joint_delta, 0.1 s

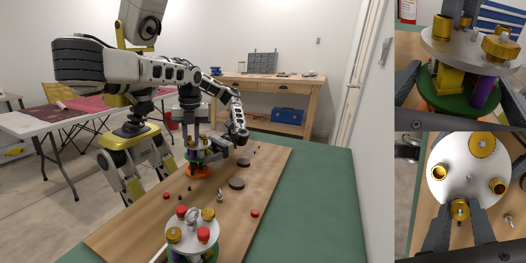R joints 104 33 -103 120 -83 80 -35, 346 -87 150, 0 0 -100, 86 50 0, 24. L joints 58 32 -91 86 -19 54 -111, 346 -47 85, -38 -92 -9, -92 38 0, 94. Torso joints 377. Base. Camera 704 -578 424, -52 77 -36, 83 55 -2

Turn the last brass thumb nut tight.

R508494492498506493785477 L500501501502500499500490 B500500500
